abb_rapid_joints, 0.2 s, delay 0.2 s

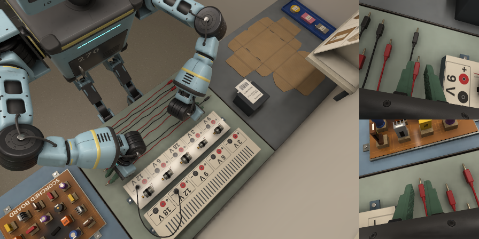R joints 123 24 -124 95 80 -98 -19, 505 -272 57, 0 -66 -75, -100 0 -1, 19. L joints 125 13 -127 89 89 -94 -16, 504 207 58, -1 65 -76, 100 2 0, 19. Torso joints 415. Base. Camera 721 -186 923, -24 30 -92, 66 74 7
T_ROB_R: MoveAbsJ [123.1,24.4,-123.8,95.0,79.6,-97.7,-19.1], vmax, fine, tool0;
T_ROB_R: g_MoveTo 18.7;
T_ROB_L: MoveAbsJ [125.4,12.9,-127.1,89.3,89.3,-94.5,-15.8], vmax, fine, tool0;
T_ROB_L: g_MoveTo 18.8;
Set_torso [414.6];
Set_base [0.0,0.0,0.0];

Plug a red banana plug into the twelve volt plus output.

T_ROB_R: MoveAbsJ [120.4,23.1,-124.6,92.8,78.1,-96.9,-19.1], vmax, fine, tool0;
T_ROB_L: MoveAbsJ [122.4,12.0,-128.2,87.5,87.4,-93.7,-15.7], vmax, fine, tool0;
Set_base [-0.1,0.0,0.0];
